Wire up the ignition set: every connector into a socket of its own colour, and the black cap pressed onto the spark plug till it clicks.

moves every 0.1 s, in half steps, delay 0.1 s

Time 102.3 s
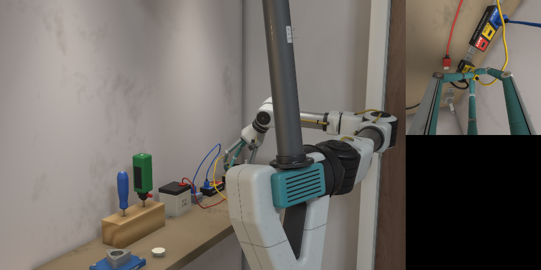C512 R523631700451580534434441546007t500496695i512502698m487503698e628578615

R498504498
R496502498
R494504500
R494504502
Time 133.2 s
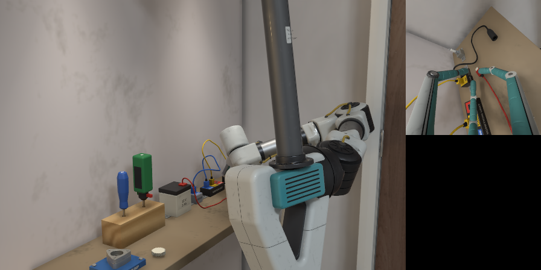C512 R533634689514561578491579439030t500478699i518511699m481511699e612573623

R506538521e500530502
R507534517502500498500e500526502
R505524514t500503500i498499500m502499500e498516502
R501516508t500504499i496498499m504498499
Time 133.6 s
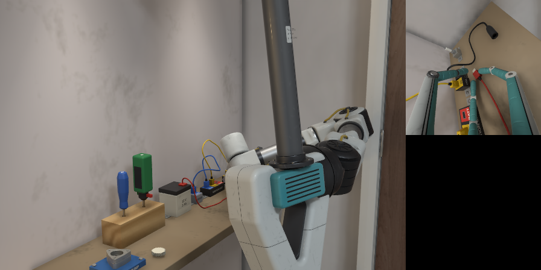C512 R534640692515561578492579440030t500479699i518511699m481511699e612577624

Rt500511497i487492496m513493496
R500502498t500503500i497498500m503499500
R500500496t500499501
Rt500504499i490496497m510496497
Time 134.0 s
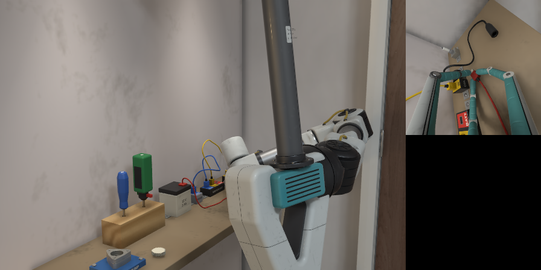C512 R534642694515560578492580440018t500486698i514507699m486508699e611577624

R500500498t500514494i479489491m521489491
R500500498t500522491i469484485m530483485
Rt500516493m530486486
Rt500512495i469488486m530487486
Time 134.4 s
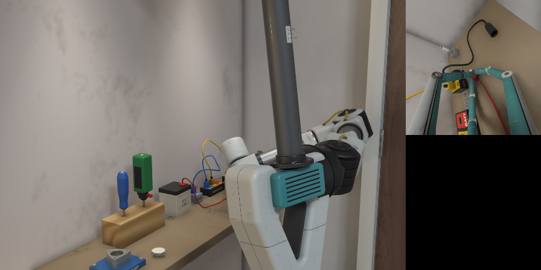C512 R534643694515560578492580440007t500495694i512502697m487503697e611577624

Rm531487485
Ri469489485
R500490496
R500480496m531488485
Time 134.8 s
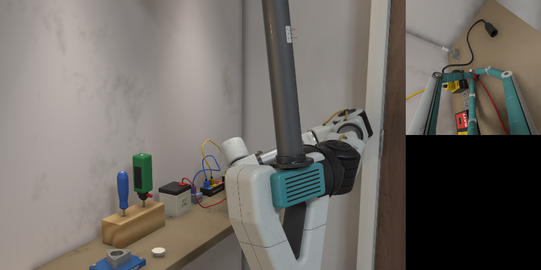C512 R534643694515560578492580440007t500495694i512502697m488503697e611577624

R500462496
R498446498i469490485
R498436498
R498432498t500510496i468490485
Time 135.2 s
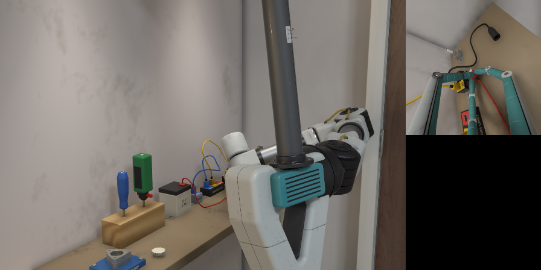C512 R534636694515560578492580440007t500496694i512502697m488503697e612576623

R500446496m532488485
R500464498
Rm532489485
Ri468491485
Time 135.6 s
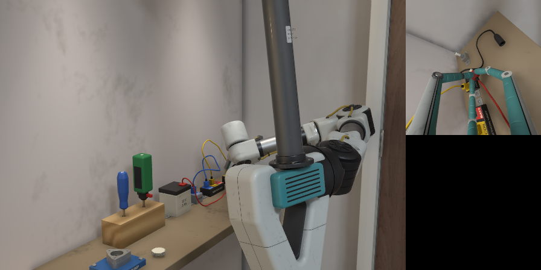C512 R534629694515560578492580440007t500495694i512502697m488503697e613574623

hold
hold
R494488494499504510500i467491485
R490480493496510522500
R488474493495514534500m533489485
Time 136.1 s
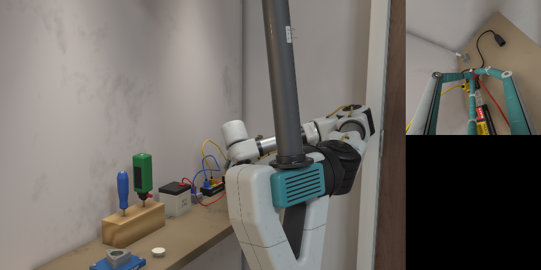C512 R534628693514561578490579440007t500496694i512502697m488504697e613574623

R490474493493518540500
R492476493493520542500i467492485
R492476493493522544500
R490478493493522544500t500509497e521496490
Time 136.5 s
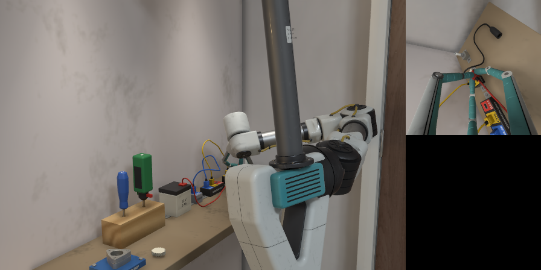C512 R532625693508566574466572439007t500496694i512502697m488504697e616574621

R492478493491522541500m533490485
R490478493491522541500i466492485
R490478493489522541500m534490484
R490480493489522541500i466492484
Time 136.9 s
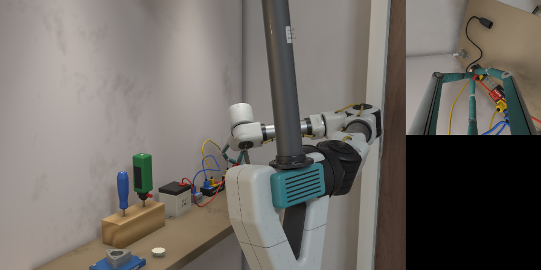C512 R530622692500571570443558442007t500496694i512502697m488504697e619573620

R488480493487522541500
R487482491487524539500m534489484
R487484491487524539500t500508497i465493484
R487486491485526539500
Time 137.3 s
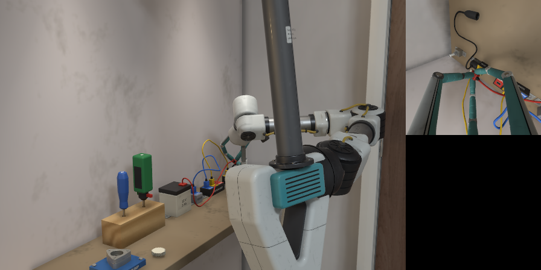C512 R527620691492575566424538447007t500496694i512502697m488505697e621573619

R487488491485524539500m534488484
R487488491483526537500
R485490489483524537500
R485490489483526537500
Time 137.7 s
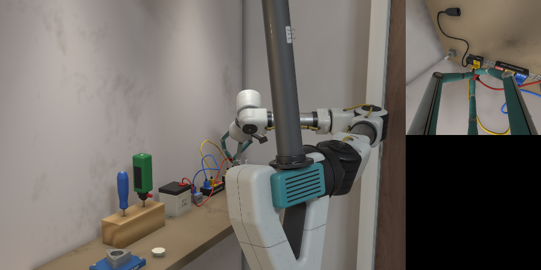C512 R524618689484579560410513459007t500496694i512502697m488504697e623574618

R485492489483526537500t500507497m534488483
R485492489481526535500i464493483
R485494489481526535500e513498493
R485494489479526535500t500507498
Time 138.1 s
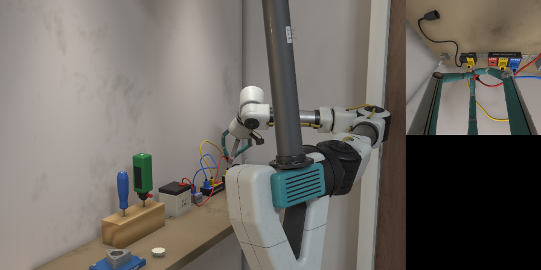C512 R522618687477580555405493471007t500496694i512502697m488504697e624574617

R487496489479526535500i464494484
R485498489477526534500
R485498491478526532500
R485498491478526532500
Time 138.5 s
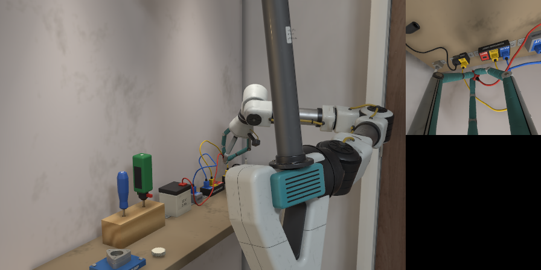C512 R519618686469581549405471488007t500496695i512502697m488504697e626574616

R485500491478526532500m535488483
R485504489476526532500
R485506491474526532500t500506497
R487506491474526530500t500506498
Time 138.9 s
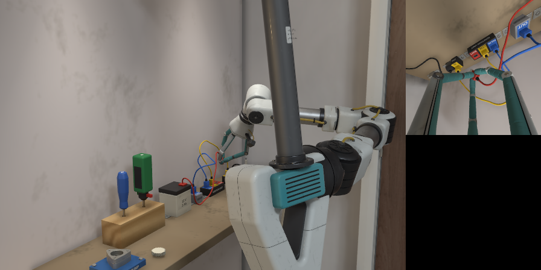C512 R516619684461581544412454507007t500496695i512502697m488504697e627575615

R488508493474526530500i464495483m534489483
R490512495474526528500t500515494i468486485m532484485
R490514495472526528500t500516494
R492522497474524524500
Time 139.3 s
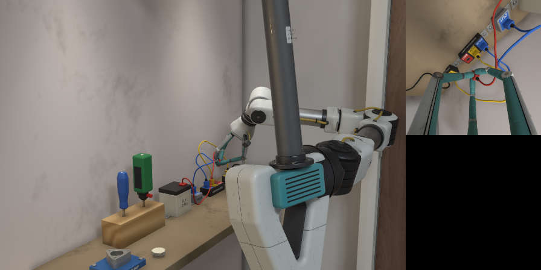C512 R513621683453580538423442528007t500496695i512501697m488504697e628577614

R492530497478520520500i467487485
R492540499487512513500m533484485
R492544501493506508500
R494532500t500516493m533484484
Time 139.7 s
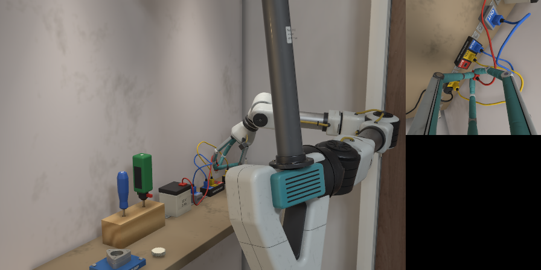C512 R512626683448579534433438542006t500496695i512501698m488504698e629578614

R496516498
hold
hold
hold
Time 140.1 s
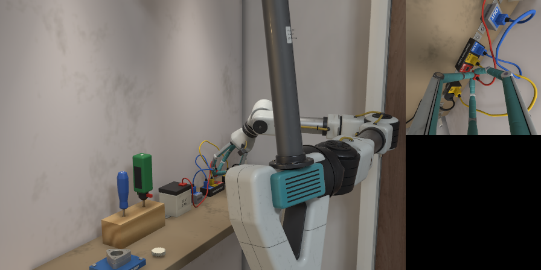C512 R511630683448579533434438543006t500496695i512501698m488504698e629579614

R504506498500504498500
R506514496500508496500
R506516496
R504512496
R500508496
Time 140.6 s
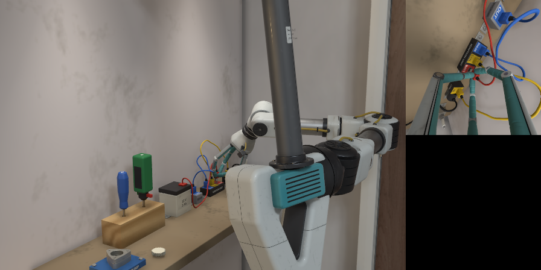C512 R512632684450579535435439545006t500496695i512501698m488504698e629580614

R500506496
R496504498e498494502
R494502500
R494500502
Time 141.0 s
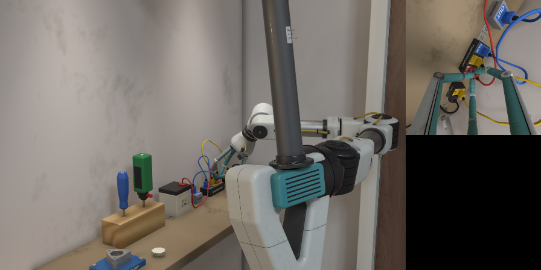C512 R512633684450579535435439545006t500497694i513501698m488504698e629579614

R494500502
R496500502498500498500
R498500500498500496500
R500500498498500496500
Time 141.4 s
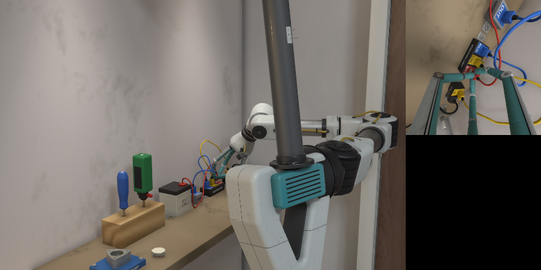C512 R512633684451580535434440545006t500497694i513502698m488504698e628578615

R502500496498500496500
hold
R500500496498500498500
hold
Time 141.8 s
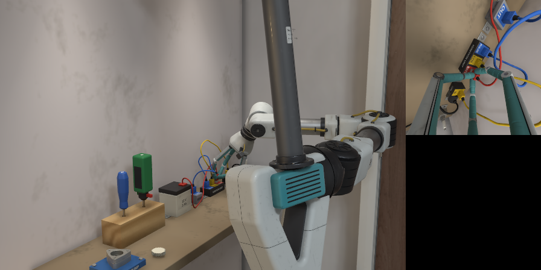C512 R512633684452581534433441546006t500498694i513502698m488504698e627578615

hold
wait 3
R500502498
R500504498
R500508498
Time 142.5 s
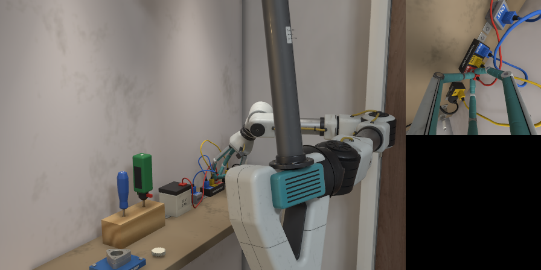C512 R512633684452581534433442546006t500498694i513502698m488504698e627578615

R500510496
R500512496
hold
R500514498
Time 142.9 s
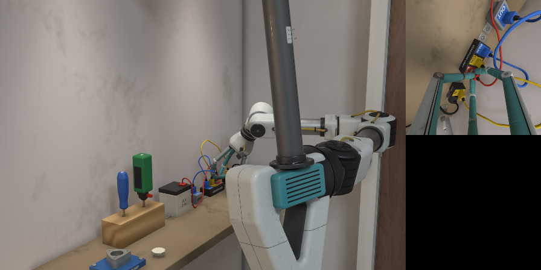C512 R512634684452581534433441546005t500498694i513502698m488505698e628578615

hold
R500514498
hold
hold
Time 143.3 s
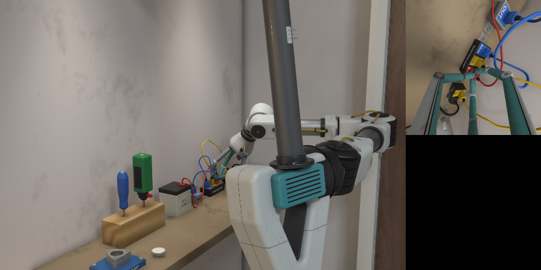C512 R512634684452581534433441546005t500498694i512503698m488505698e628579615

R498504498
R498500498t500513495
R500498498t500506498i475490489m524488489
R500498498498500496500t500491503i493501497m507498497
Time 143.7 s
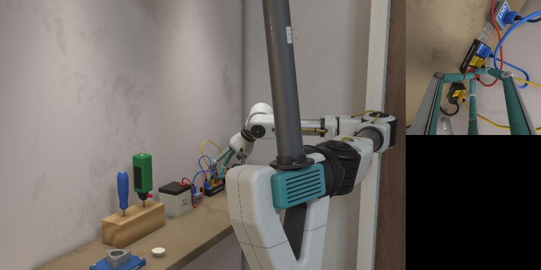C512 R512634684452581534433442546006t500498694i513502698m488505698e627578615

R498492500491500487500t500482505i505508501m495505501
R494484502484500477500t500481505i506509501m493507501
R488474503478498468500i507509502m493507502
R484468505477498464500t500496501i507508502m496503501
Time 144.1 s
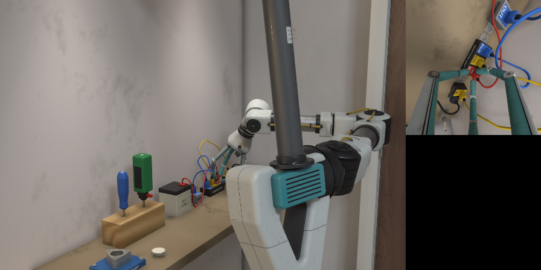C512 R512633684463589526426455550029t500478700i517507698m480512700e621576619

R484466503475498462500i507509502m499500500
R484468503473498462500m501499500
R484470503473498462500t500501500i505507502
R484472503475498464500
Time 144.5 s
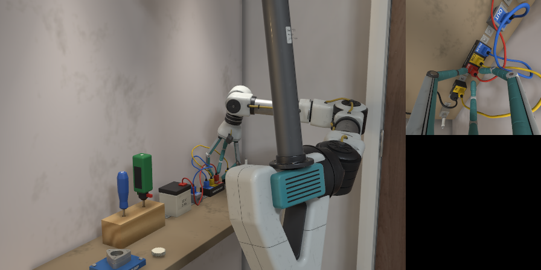C512 R512630685480597513419476554034t500478700i521514700m481511700e603569626

R488480501482498475500i502502501e415470516
R494486498i501500500
Ri500499500
Ri499498499
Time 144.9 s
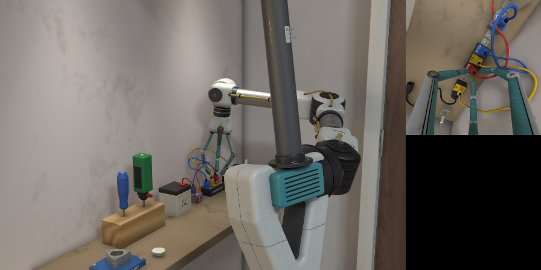C512 R511628684491599505417490555034t500478700i522515701m481511700e593564628

Ri498498499
R498498498i498498499
R494498498t500503500i495496500m503498500
R488498499t500502499i498498499m502499499
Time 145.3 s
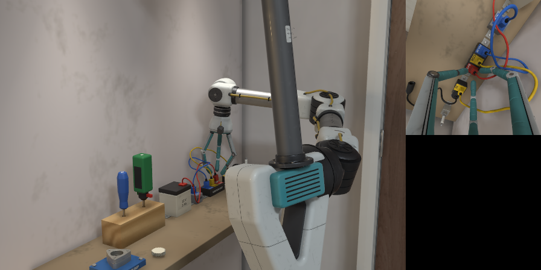C512 R511628684491599505417490555030t500479700i519512700m482511700e593564628

R484498499t500509497i490494496m511494496
Rt500502500i498499500m502499500
Rt500502501i498499501m502499501
Rt500501502i500500502m501500502
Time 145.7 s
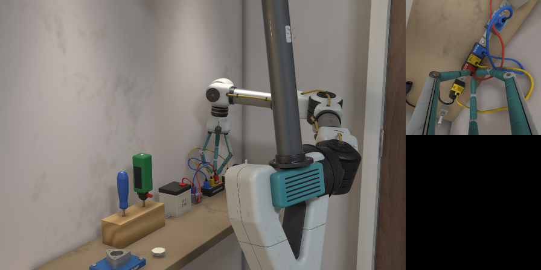C512 R509628685491599505417490555019t500484699i514508699m487508699e591564628

Rt500504501i497498501m503498501
Rt500505500i497498500m504497500
Rt500506500i496498500m505497500
Rt500506500i496498500m505497500
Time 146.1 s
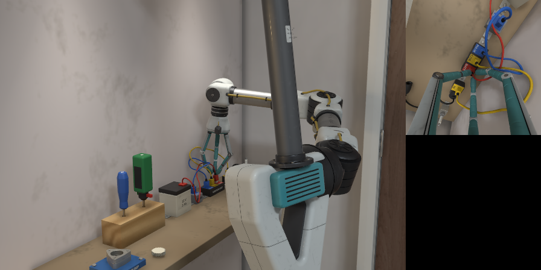C512 R509628685491599505417490555008t500490700i510506699m491505700e591564628

Rt500506500i496498500m505497500
Rt500506500i496498500m505497500
Rt500507499i496498500m505496499
Rt500508499i495498500m502498499
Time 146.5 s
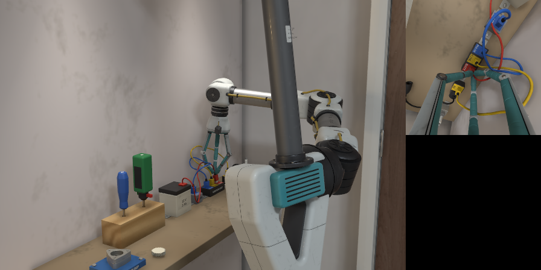C512 R509628685491599505417490555002t500493701i507504700m494505701e591564628

Rt500504498i495497499
Ri494496499
Rt500511496i490494496m510492496
Rt500522491i478487489m523486488
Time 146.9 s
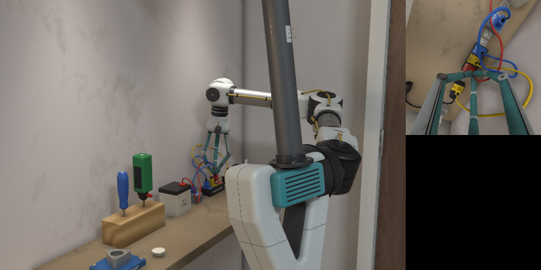C512 R509628685491599505417490555001t500494701i506504700m493505701e591564628

Rt500531485i467481480m534479480
Rt500532484i466480479m536477478
Rt500531485m536477479
R504500498i469480481
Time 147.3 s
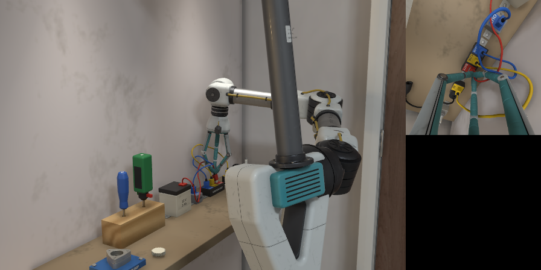C512 R509628685491599505417490555000t500496700i502503698m494506700e591564628

R506502498
R508502499
R508506499
R506508496
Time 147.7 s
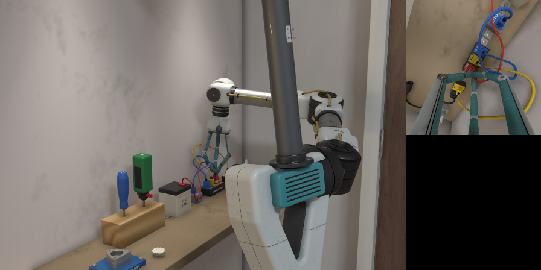C512 R510628685491599505417490555000t500496700i501503698m494506700e592565628

R504514496
R502518494
R502524496
R502528496
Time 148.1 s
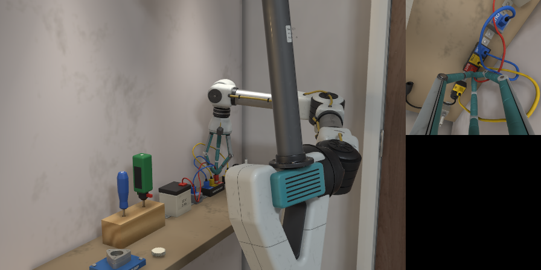C512 R510629685491599506417489555000t500496700i501503698m494506700e593565628

R502530496t500527487i473482484m532479482
R502534496t500528487i472481484m533478482
R502536496t500529487i471480483m535477481
Rt500530486i470479482m536476480
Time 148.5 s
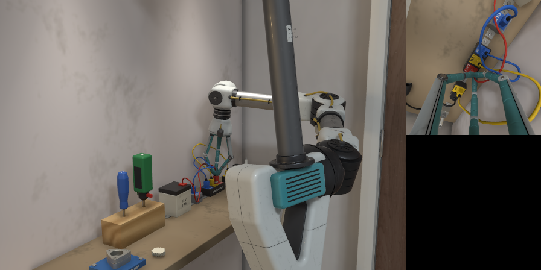C512 R510631684490599506417489554000t500497699i501504698m494507699e593566628

Ri470480482
hold
hold
R498512498t500526487i473482484m532478482
R498496496t500515494i485489493m520485491
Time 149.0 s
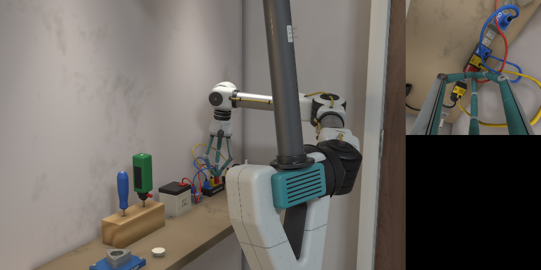C512 R511631684490599506417488554000t500497699i501504698m494507699e593567628

R498476494t500496499i504500500m501496498
R501458492t500496500i506501501m499498500
R507434488t500490500i512505502m493501500e498472496
R515412483t500495500i507504501m496500500
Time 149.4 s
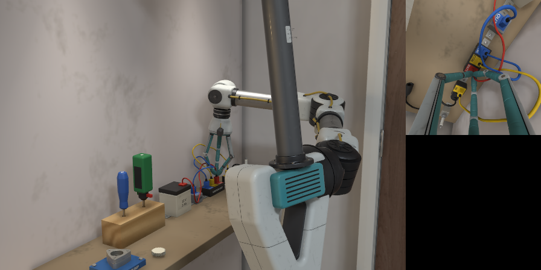C512 R511628684491600505417490555004t500492699i507504699m492505700e593565628

R542410475498500500500t500493500i510506501m493503500
R570428473494500500500t500498500i503502500m498502500
R599456493490500499500t500493500i505503500m494504500
R615482517488498499500t500489500i507504499m491506500
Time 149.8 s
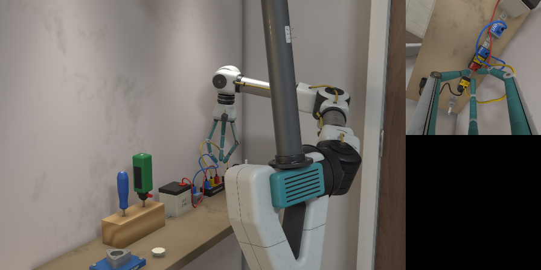C512 R518614681491600504417491555021t500484699i516509700m486508700e600561625

R619502541486498499500t500489500i508505500m490506500e541514493
R620512555486498499500t500493500e526514496
R618514559488498501500e514510497
R618518559488498499500e504510500
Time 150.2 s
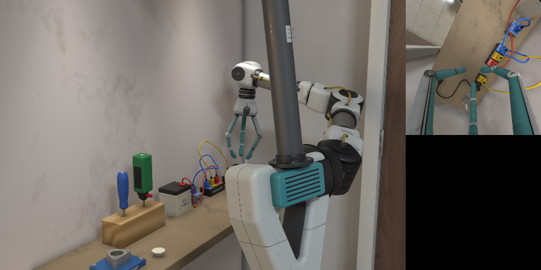C512 R538614687491599496416495554043t500472699i524514700m476514700e606563624

R612526558490498499500
R604534552490498499500
R585550542492498499500
R564560531492498499500
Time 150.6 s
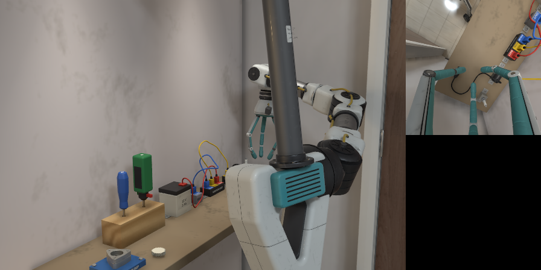C512 R556619697490599489416498554044t500472699i524514700m475514700e606565624

R545564521
R529556512496500498500
R518538505
hold
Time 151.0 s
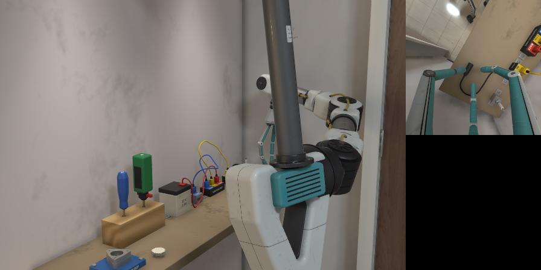C512 R564630701491598485415500553044t500472699i524514700m475514700e605569625

R502504496500500500500
hold
R500496496
hold
